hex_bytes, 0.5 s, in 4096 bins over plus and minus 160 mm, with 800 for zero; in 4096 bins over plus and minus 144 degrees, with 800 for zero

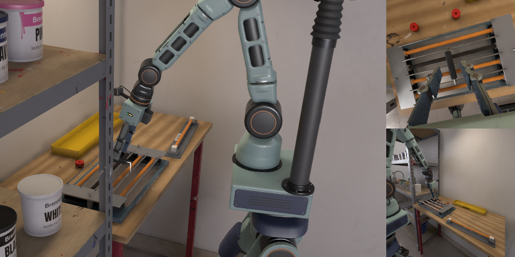R -177 684 1388, -30 95 9, 29 0 96, 46. Base. Camera 795, 3 39 92, 100 -7 0

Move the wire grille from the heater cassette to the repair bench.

7F0804975800800800AB5800800800
